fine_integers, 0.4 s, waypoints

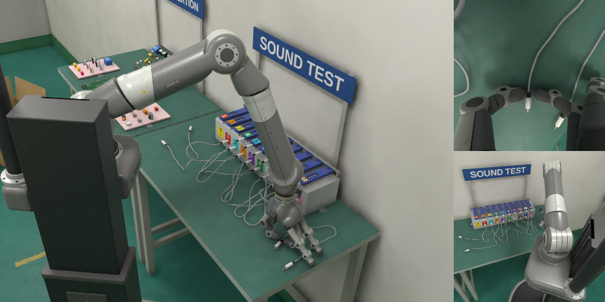R 143 -535 805, -2 -3 -100, -55 -83 4, 16, tips 0 -20 158, 30 119 162, 0 18 160, -30 125 157. Base. Camera -973 -443 1912, 82 7 -57, 9 -100 1
14321,-53493,80550,29747,-8939,-106,1553,0,-2049,15808,3034,11861,16227,0,1835,16005,-3034,12476,15685,0,0,0

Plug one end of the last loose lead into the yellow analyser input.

14352,-53470,80596,29742,-8938,-96,474,0,-1485,15811,3034,12412,15671,0,1190,16007,-3034,12464,15755,-1,0,1
